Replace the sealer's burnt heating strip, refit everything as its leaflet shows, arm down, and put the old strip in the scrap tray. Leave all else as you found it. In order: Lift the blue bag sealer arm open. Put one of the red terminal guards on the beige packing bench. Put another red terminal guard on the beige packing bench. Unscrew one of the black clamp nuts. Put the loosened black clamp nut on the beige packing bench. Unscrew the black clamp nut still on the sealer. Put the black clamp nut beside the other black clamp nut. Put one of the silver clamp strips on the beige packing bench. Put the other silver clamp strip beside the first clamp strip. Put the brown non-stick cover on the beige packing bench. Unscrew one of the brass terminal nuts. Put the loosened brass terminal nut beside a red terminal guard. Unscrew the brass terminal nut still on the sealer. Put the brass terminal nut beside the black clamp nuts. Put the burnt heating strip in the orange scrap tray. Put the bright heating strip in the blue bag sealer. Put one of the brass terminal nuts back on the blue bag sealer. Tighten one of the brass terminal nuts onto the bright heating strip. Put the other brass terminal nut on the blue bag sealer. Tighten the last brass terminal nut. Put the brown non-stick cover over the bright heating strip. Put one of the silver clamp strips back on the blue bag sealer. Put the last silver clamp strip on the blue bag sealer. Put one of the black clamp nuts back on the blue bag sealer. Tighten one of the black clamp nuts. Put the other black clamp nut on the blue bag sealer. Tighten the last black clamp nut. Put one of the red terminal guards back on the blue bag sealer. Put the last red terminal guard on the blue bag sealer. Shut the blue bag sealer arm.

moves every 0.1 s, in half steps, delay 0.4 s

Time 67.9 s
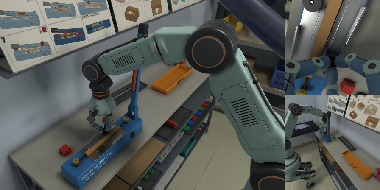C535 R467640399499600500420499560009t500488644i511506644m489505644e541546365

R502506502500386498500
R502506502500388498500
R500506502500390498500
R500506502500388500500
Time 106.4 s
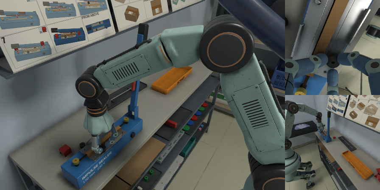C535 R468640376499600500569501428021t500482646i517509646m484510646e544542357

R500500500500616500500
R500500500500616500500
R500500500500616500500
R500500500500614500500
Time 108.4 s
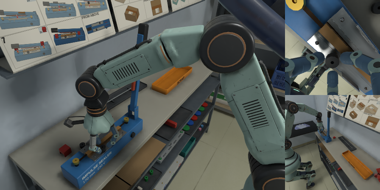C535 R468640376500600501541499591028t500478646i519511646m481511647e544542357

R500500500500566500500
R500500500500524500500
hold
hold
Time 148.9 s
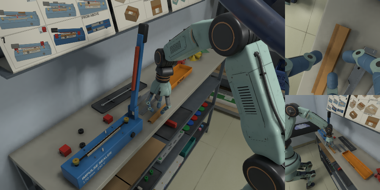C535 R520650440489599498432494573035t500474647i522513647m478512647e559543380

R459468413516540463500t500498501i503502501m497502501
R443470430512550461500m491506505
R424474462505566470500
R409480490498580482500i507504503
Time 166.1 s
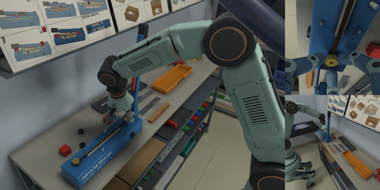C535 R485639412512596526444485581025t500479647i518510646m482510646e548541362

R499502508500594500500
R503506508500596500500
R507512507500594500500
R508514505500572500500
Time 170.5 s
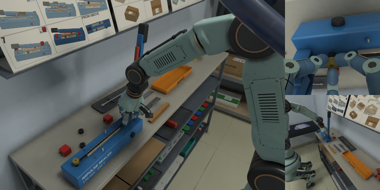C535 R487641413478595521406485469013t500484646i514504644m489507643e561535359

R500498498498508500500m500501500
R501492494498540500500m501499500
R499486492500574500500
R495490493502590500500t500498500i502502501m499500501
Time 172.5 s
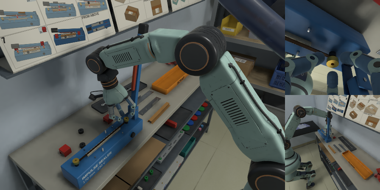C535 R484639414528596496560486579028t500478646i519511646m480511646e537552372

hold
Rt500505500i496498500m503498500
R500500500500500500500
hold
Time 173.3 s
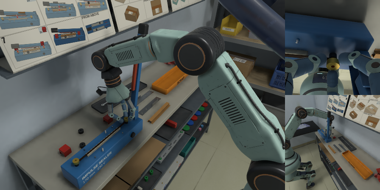C535 R485641414525596487583486555022t500482646i516509646m482510646e537554376

Rt500507496i490494494m511494494
R500502500500494500500t500505498i492496496m508496496
R498500498500460500500t500506497i491495495m509495496
R498500496500424500500t500508497i489494494m511495495
R498500496500408500500t500509496i489493493m512495494
R500500496500406500500t500510495i487492492m515494493
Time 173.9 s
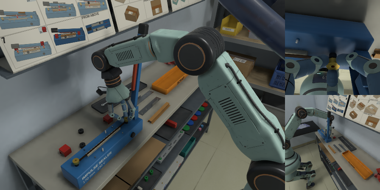C535 R485641414525596487582486555016t500485645i513507646m484509645e537554376

R500502496500406500500t500512494i486491491m516494492
R502502496500406502500m512496495
R502502496500406502500t500513493i486490491m513495494
R504502496500406500500t500514492i485490490m514495493
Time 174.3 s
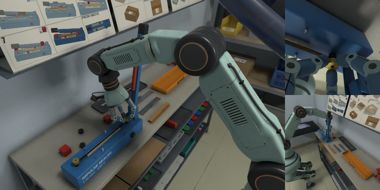C535 R485641414529596500548486586014t500486645i512507645m485507645e537552372

R504502498500406500500
R504502500500404502500
R506502501498406502500
R504502502498406500500
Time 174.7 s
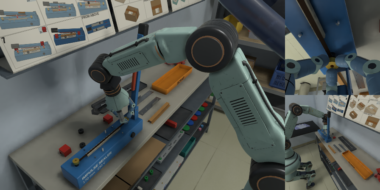C535 R485641413522596519480485597012t500486646i512507645m486506644e542546366

R504504502500406500500
R504504504500406502500i485490490m513495494
R504504504498406502500
R501504506498412500500
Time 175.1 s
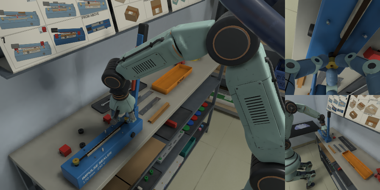C535 R486641412504596529421485560012t500485645i512506645m487506644e551539361

R499504506498446500500
R498504504498482500500t500515492i484492490m510493495
hold
Ri483495490m508491495
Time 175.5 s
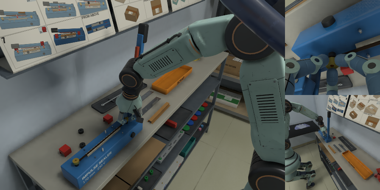C535 R487641413483595525401485493012t500485645i512505645m488507643e559535359

Rt500511495i487496494m506493497
Rt500504498i496499498m502498499
Rt500499500i501500500m499501500
Rt500497500i503501500m497502500
Rt500497500i503502500m496502501
Rm496502501
hold
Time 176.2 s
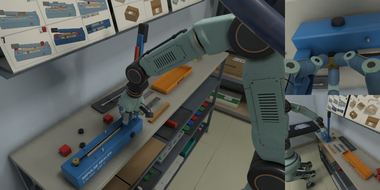C535 R487641413478595521406485469012t500485645i513503644m490508643e561535359

hold
R500498500500506500500
R501492494500540500500m501499500
R499486490500576500500
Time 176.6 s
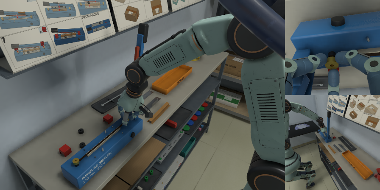C535 R486641413478595520406485470019t500482646i517504645m487510643e560535359

R495488491500592500500t500498500i501503501m499500501
R492496497500594500500t500497501i502505501m496501502
R492500501500596500500t500497501
R492500501500596500500t500498501i502504501m496501502
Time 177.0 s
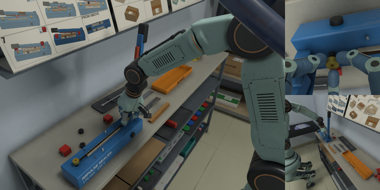C535 R487640413481596523403485482020t500481645i517505645m486510644e560535359

R492500501500596498500m497501501
R492500503500594498500t500499500
R491502505500594500500m498501501
R493502507500594500500
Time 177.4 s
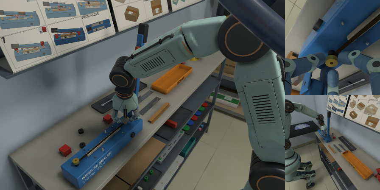C535 R486639412499596529414485549024t500479646i518509646m484510645e554538360

R495502508500594500500
R497500508500594500500
R499500508500594500500
R499502508500594500500
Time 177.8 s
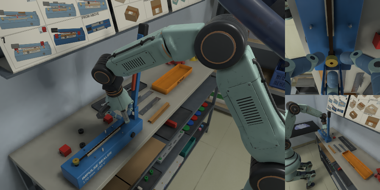C535 R485639412519596522468485594028t500478646i519511646m481511646e544544364

R503510506500594500500
R508514505500588500500
R508512503500556500500
hold
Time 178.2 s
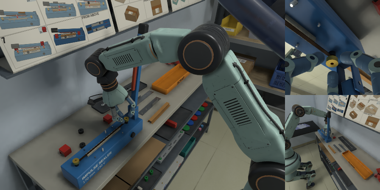C535 R484639413528596503537486592029t500478646i519511646m481512647e538551371

R500500500
hold
Rt500504500i496498500m504497500
hold
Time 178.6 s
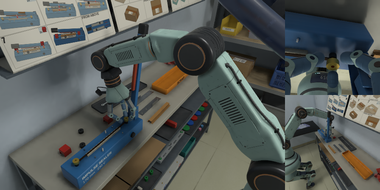C535 R485641414525596487582486556029t500478646i519511646m481512647e537554376

Rt500504500m504497500
Rt500505500i496498500m501500499
Rt500501500i500501500m502499499
Rt500503499i495497498m507496497
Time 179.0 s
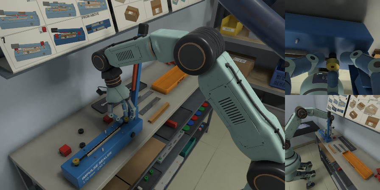C535 R485641414525596487582486555026t500479646i518510646m482511647e537554376

Rt500507496i490494494m514492493
Rm513492494
R498500500500494500500t500507496i490494494m514492493
R496500498500460500500t500508496i489494494m515492492
R496500496500426500500t500510495i487493492m518491490
R496500496502408500500t500511494i485492491m520490489
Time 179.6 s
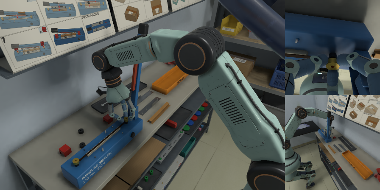C535 R485641414525596487582486555017t500484646i513508645m484509646e537554376

R498500496502404500500t500512494i485491490m521490488
R500500496500404500500i485491491
R500500496500402500500
R500500496500404500500
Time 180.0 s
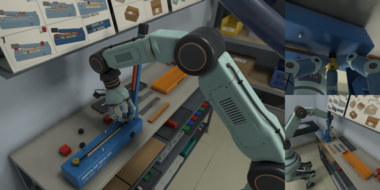C535 R485641414528596494564486576015t500485645i512507645m484508646e537553373

R502502496500404500500m518496492
R502504498498404502500
R502504498498404502500t500513493i485491490m516497493
R504504498500404500500
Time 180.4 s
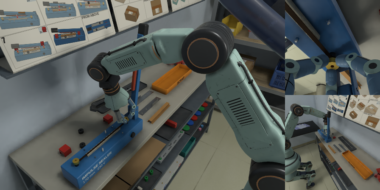C535 R485641413525596515499485599013t500485645i512507645m486504644e540547367

R504504500500404500500
R504504502498404500500
R504504502498404500500i485491490m516497493
R504504502498404500500
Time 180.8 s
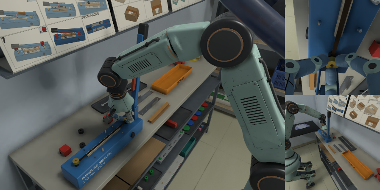C535 R486641413509596528434485573012t500485645i512506645m487504644e549541362

R502504504498412500500
R500504504498446502500m514496493
R498504502500480500500m512494494
R498504500500496500500
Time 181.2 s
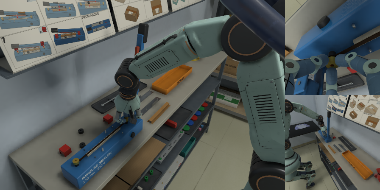C535 R486641413489595528402485511012t500485645i513506645m488505644e558536359

hold
Ri483495491m511493494
Rt500510495i487496494m508495496
Rt500503499i495499498m503498499
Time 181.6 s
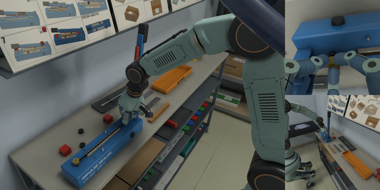C535 R487640413478595521406485470011t500485645i514503644m490507644e561535359

Rt500499500i501500500m499501500
Rt500497500i503502500m497502500
Rt500497500i503502500
Rm496502501
Rt500499500m497502501
hold
R500500500500506500500
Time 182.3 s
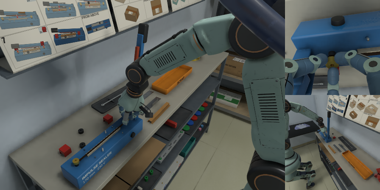C535 R487641413478595521406485470015t500483645i516504644m490507643e561535359

R500494496500540498500
R499486492498576498500
R495488491500592500500t500499500i500501500m499500501
R492496495500594500500t500498500i501503501m497501501
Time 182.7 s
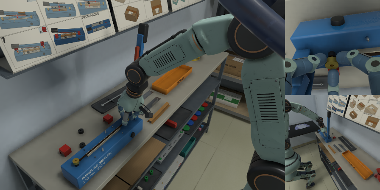C535 R486641413478595521406485471020t500481645i517505645m486510644e561535359

R490500499500594500500t500497501i502504502m496501502
R490500501500596500500i502504502m496501502
R492500503500596500500t500498501i502503501
R492502503500594500500m498501501
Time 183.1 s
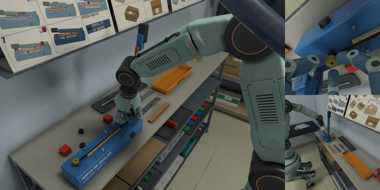C535 R486639412492596528404485524021t500481645i517506645m486510645e558536359

R493502505500594500500i501502500
R493500507500596498500i500501500
R495500508500594498500
R497502508500594500500
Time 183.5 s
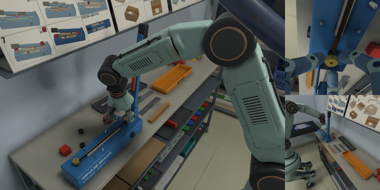C535 R485639412512596526444485581027t500478646i519510646m482511647e549540362

R499502508500596500500
R499502508500594500500
R503508506500594500500
R508514505500588500500
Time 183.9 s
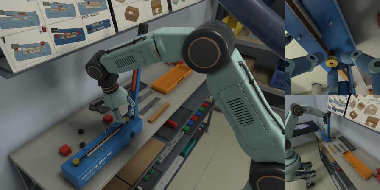C535 R484639413526596511511486598029t500478647i520511646m481511647e540548367

R506512503500554500500
R502504500500518500500
hold
hold
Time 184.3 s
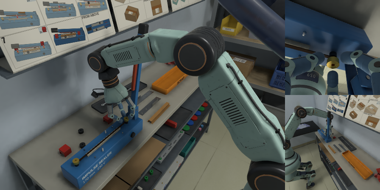C535 R485640414527596491573486567029t500478647i520511646m481511647e537553374

R500500502500500500500t500505500i496498500m505497500
hold
R500500500t500505500i496498500
Rt500504500i496498500m500500499
Rt500501499i498499499m504497498
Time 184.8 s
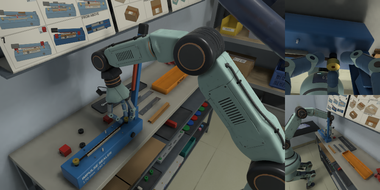C535 R485641414525596487582486555029t500478647i520511646m481511647e537554376

Rt500505497i493496496m511494495
Rt500510495i488493493m517490492
Rt500508497i490494495m514492493
R498500500500494500500t500508496i489494494m515491492
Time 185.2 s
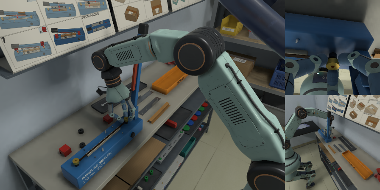C535 R485641414525596487583486555020t500483647i515509646m483510648e537554376

R498500498500460500500t500509495i487493493m517490490
R498500496500424500500t500511494i486492491m519489489
R498500496502408500500t500513493i484491490m521489487
R498500496500404502500
R500500496500404500500i485492491
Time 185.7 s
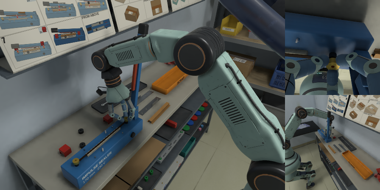C535 R485641414526596487582486556015t500486645i513507645m484509647e537554376

R500500496500406500500
R502500496500406500500
R502502496500406502500m518494491
R504504498500406502500
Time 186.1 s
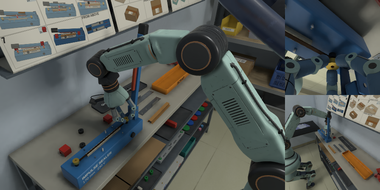C535 R485641413528596505533486593014t500486645i512506645m485508646e538551370

R504504498500404500500
R504504500498404500500m514493493
R504504502498406500500
R504504502498406502500
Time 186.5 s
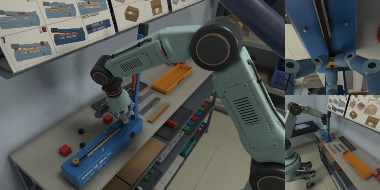C535 R485641413518596523463485592011t500486645i512505644m488506644e544544364

R504504504498406502500
R504504504498406500500
R502504504500412500500t500514493i484496491m513493494
R500504504500446500500
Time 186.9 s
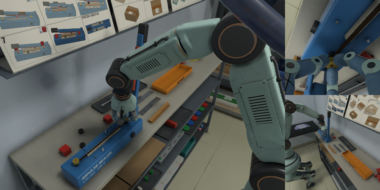C535 R486640412499595530412485545011t500486645i512504644m489506644e554538360

R498504504498480500500
Ri483496491m512492493
hold
Rt500510494i487496493m509494495
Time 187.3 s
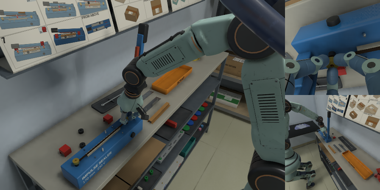C535 R487640413480595523404485478010t500486645i512503644m489506644e561535359

Rt500504498i496499498m503498498
Rt500499500i501501500m499501500
Rt500497500i503502500m497502500
Rt500497500
hold
R500502500500508500500i501501500m497502501
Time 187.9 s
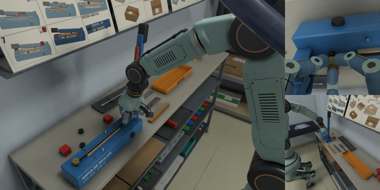C535 R487640413478595521406485469011t500485645i513504644m489506644e561535359

R500494496500542500500
R499488492498576500500m498501501
R497490492500592500500i501501501m498501501
R492496495500596500500t500498500i501503501m497501501
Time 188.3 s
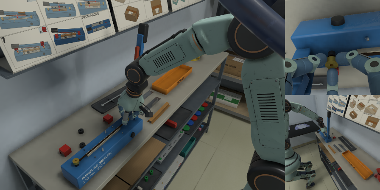C535 R486641413478595520406485469017t500481646i516505644m487507644e561535359

R490500499500596500500t500498501i502504502m497502502
R490502501500594498500t500498501i502504501
R492500503500594500500t500498501m498501501
R492500503500596500500
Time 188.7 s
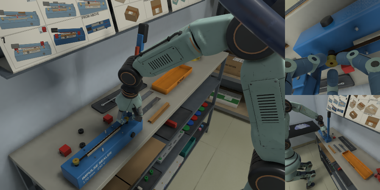C535 R487639412489596527402485515020t500481645i516506645m485509645e559535359

R493500505500594500500
R493502507500594500500
R495502508500594500500
R497500508500596500500
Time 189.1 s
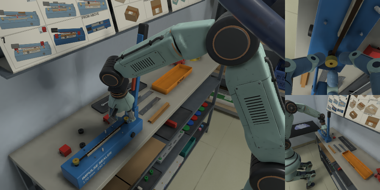C535 R485639412510596527437485576026t500479646i518510646m482511646e549540362

R499500508500594500500
R501502508500592498500
R503510506500594498500
R508516505500588500500
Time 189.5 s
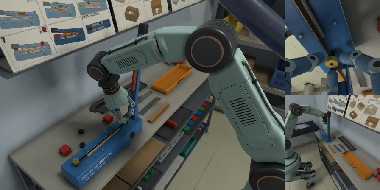C535 R484639413525596514502485599027t500478647i519510646m481511646e540548367

R506510503500554500500
R502502500500520500500
hold
hold
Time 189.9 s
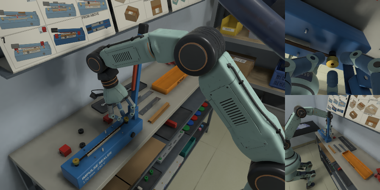C535 R484640414528596494567485573027t500478647i519510646m481511646e536553374

Rt500505500i497498500m504498500
hold
Rt500505500i496498500m504498500
Rt500504500i496498501m500501500
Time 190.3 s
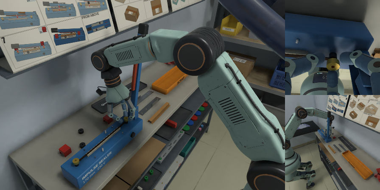C535 R485641414526596487583486554027t500478647i519510646m481511646e537554376

Rt500501500i500501500m502499499
Rt500504498i495498498m507496497
Rt500507496i491495494m513492494
Rt500506497i493496496m511494495
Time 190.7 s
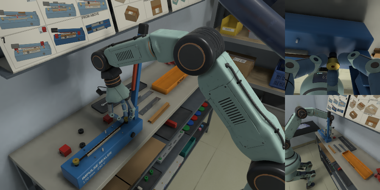C535 R485641414526596487582486555020t500483647i516509646m483510647e537554376

R500500502500494500500t500507497i492495495m512493494
R498500500500460502500t500508496i490494495m514493493
R498500496500424502500t500510495i488493493m516492491
R498500496500408500500t500511494i487492492m518492490
R498500496500406500500t500513493i485491491m520491489
R500500496500406500500m520491489
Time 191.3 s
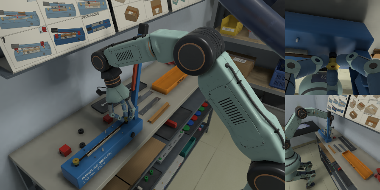C535 R485641414526596488579486559016t500485646i513507645m484508646e537554375

R500502496502404500500i485491491
R500500496502406502500
R502502498500404502500m520495490
R504504498498404500500t500514492i486489490m518497492
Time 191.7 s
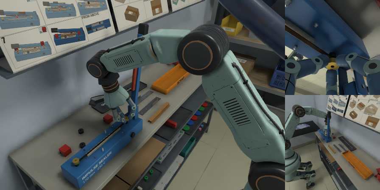C535 R485641413528596507524486596014t500486645i512507645m485507646e538551370

R502504498498404500500
R502504500498406502500m516498493
R504504500500406502500
R504504502500406500500
